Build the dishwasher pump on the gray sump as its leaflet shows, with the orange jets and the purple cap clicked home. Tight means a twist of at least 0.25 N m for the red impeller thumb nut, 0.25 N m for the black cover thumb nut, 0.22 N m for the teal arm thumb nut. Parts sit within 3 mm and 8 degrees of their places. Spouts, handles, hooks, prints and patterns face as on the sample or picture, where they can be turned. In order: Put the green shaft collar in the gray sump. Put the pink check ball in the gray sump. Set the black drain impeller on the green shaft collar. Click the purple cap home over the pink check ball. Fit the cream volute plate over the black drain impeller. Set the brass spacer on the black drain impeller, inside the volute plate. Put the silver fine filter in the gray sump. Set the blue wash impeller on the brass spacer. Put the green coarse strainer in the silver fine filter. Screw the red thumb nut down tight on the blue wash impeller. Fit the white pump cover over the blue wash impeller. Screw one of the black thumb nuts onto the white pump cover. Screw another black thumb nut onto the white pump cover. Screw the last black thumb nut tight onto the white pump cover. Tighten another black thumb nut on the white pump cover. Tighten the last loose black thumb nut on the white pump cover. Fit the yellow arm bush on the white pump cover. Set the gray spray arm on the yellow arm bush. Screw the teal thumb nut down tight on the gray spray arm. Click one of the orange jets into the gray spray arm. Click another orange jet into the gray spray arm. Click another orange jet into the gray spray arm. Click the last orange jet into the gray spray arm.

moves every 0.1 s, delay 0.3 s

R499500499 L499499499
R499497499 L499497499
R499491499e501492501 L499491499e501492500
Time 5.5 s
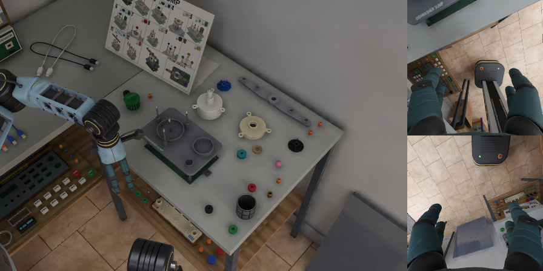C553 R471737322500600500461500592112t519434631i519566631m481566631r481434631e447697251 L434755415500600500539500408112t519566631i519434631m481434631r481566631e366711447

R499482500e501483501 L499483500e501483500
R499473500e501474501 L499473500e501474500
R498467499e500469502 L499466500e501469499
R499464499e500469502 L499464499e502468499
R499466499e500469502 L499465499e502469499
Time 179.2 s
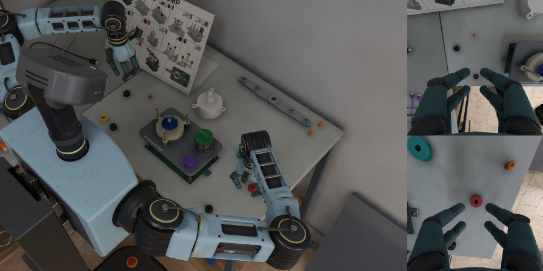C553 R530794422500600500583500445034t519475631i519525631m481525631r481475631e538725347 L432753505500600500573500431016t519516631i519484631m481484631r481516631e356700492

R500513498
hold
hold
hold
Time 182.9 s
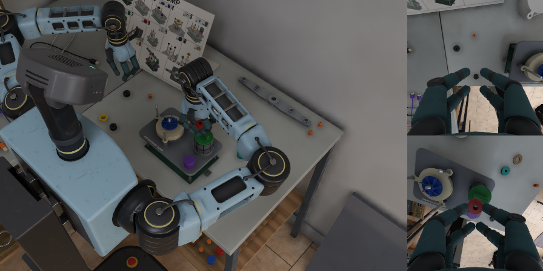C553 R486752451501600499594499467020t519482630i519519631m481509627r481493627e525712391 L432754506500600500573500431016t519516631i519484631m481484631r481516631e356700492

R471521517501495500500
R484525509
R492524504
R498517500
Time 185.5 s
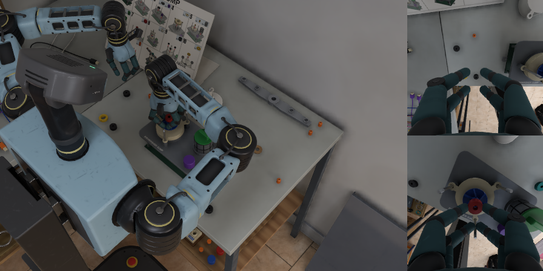C553 R467765463500600500597500477020t519482631i519519631m481509627r481493627e513716403 L432754506500600500573500431016t519516631i519484631m481484631r481516631e356700492

R500501498
hold
hold
Rt500503499i500494498
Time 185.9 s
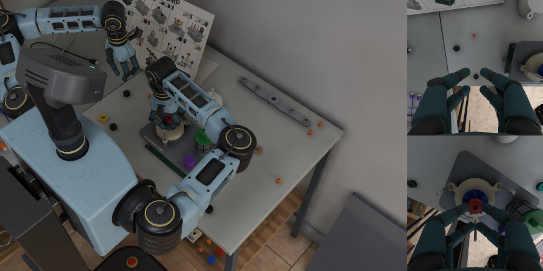C553 R467766463500600500597500477023t519481631i519520631m481509627r481492627e513716402 L432754506500600500573500431016t519516631i519484631m481484631r481516631e356700492

Rt500501500i500501500
Rt500498500i500502500m500502500r500498500
Rt500497500i500503500m500504500r500496500
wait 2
Ri500499500m500506502r500493502
Ri500499500m500507503r500492503 L500499499
R500500495i500500501m500507503r500492503
R499501490m500505502r500494502
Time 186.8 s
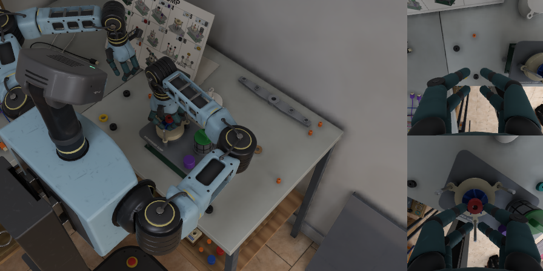C553 R467766463500600500597500477027t519479631i519522631m481513628r481488628e513716402 L432754506500600500573500431016t519516631i519484631m481484631r481516631e356700492

R503502487m500504501r500496501
R509501487
R511500494
R508500504
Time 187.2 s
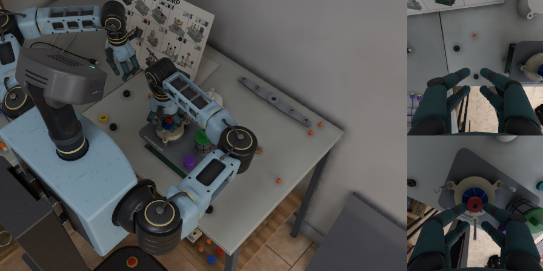C553 R467766461500600500597500477027t519479631i519522631m481520631r481480631e514717401 L432753506500600500573500431016t519516631i519484631m481484631r481516631e356700492

R505500513
R507500517
R503500518
R490500515501501500500t500506499
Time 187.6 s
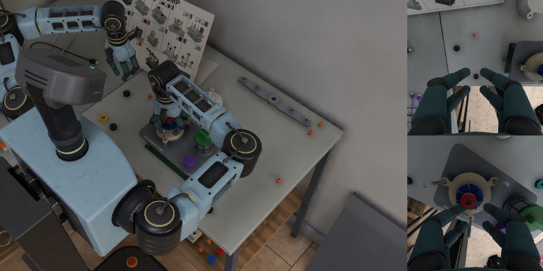C553 R469767461500600500597500477031t518475631i519522632m481521631r481479631e515717401 L431753505500600500573500431016t519516631i519484631m481484631r481516631e356700492

R482500507t500508499
R484499495t500506499
R489499485t500501500
R491499480t500498500i500499499
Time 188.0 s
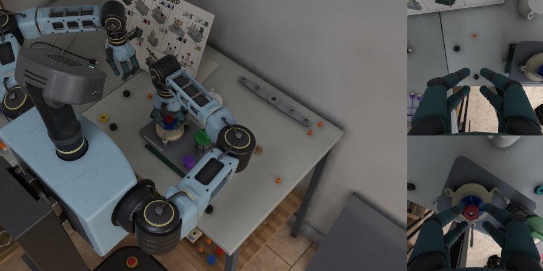C553 R467767466500600500597500477027t519479631i519522632m481521631r481479631e511716404 L432754506500600500573500431016t519516631i519484631m481484631r481516631e357700492

R498499480
R512499483i500494498
R520500492
R517500503i500498499
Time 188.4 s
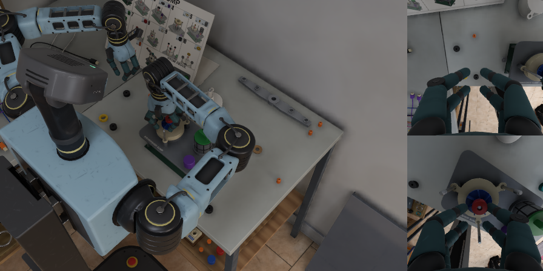C553 R465767462500600501597500477030t519479631i519526632m481521631r481479631e513716403 L432753506500600500573500431016t519516631i519484631m481484631r481516631e356700492

R511500511i500500501
R509500516
R503500518
R490500516t501506499
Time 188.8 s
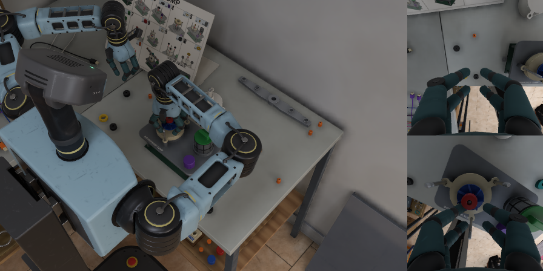C553 R469767461500600500597500477030t518475631i519521631m481521631r481479631e516716400 L432753505500600500573500431016t519516631i519484631m481484631r481516631e356700492

R482500507t501508499
R484499494
R489499485t500500501
R491499480t500498500i500499499
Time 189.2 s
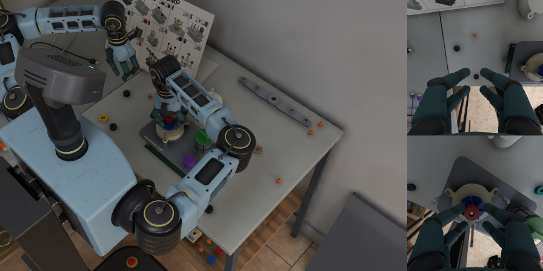C553 R467767467500600500597500477027t519479631i519522632m481521631r481479631e511716404 L432754506500600500573500431016t519516631i519484631m481484631r481516631e357700492

R498499480
R512499483i500494498
R520499492
R517500503i500498499
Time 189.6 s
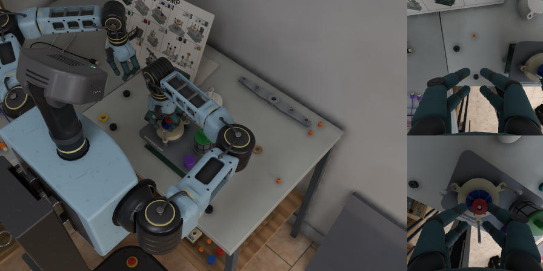C553 R465767462500600501597500477031t519479631i519526632m481521631r481479631e513716403 L432753506500600500573500431016t519516631i519484631m481484631r481516631e356700492

R511500512i500500501
R509500516t500502500
R503500518i500501500
R490500515t500506499
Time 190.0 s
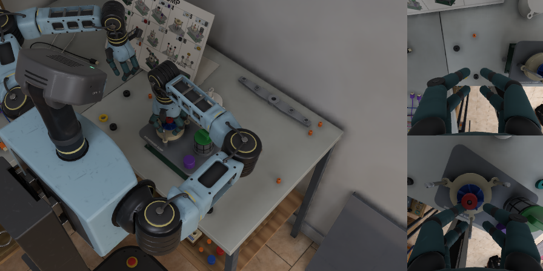C553 R469767461500600500597501477030t518475631i519521631m481521631r481479631e516716400 L432753505500600500573500431016t519516631i519484631m481484631r481516631e356700492

R482500506t500508499
R484500494
R489499485t500501500
R491499480t500498500i500499500
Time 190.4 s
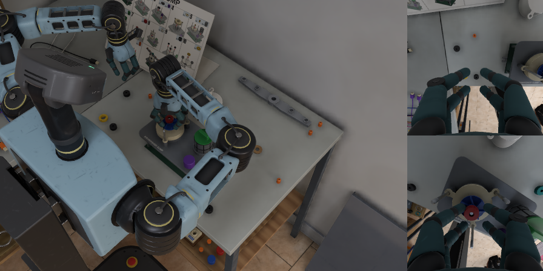C553 R468767466500600500597500477028t519478631i519522631m481521631r481479631e513716403 L432754506500600500573500431016t519516631i519484631m481484631r481516631e357700492

R498499481
R512499483i500494499
R520499492
R517500503i500498500
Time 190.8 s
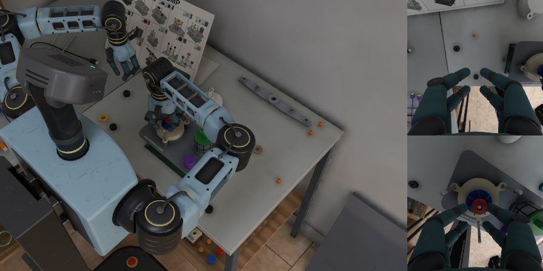C553 R465767462500600501597500477031t519479631i519526631m481521631r481479631e513716403 L432753506500600500573500431016t519516631i519484631m481484631r481516631e356700492

R511500511
R509500516i500501500
R502500517
R490500515t501506499
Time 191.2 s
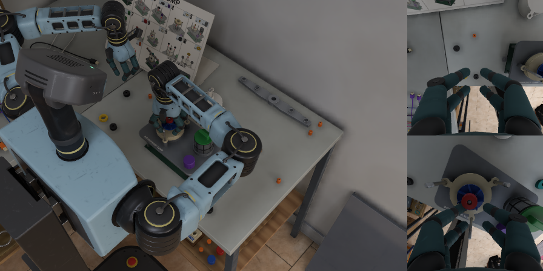C553 R469767461500600500597501477030t518475631i519521631m481521631r481479631e516716400 L432753505500600500573500431016t519516631i519484631m481484631r481516631e356700492

R482500507t501508499
R484500495
R489499485t500501500
R491499480t500498500i500499500
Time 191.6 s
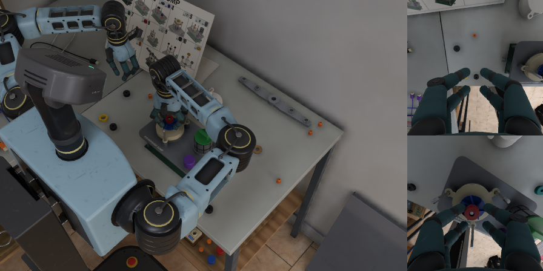C553 R467767467500600500597500477027t519479631i519522631m481521631r481479631e512715404 L432754506500600500573500431016t519516631i519484631m481484631r481516631e357700492

R499499480
R513499483i500494499
R520500492i500494499
R517500503i500498500
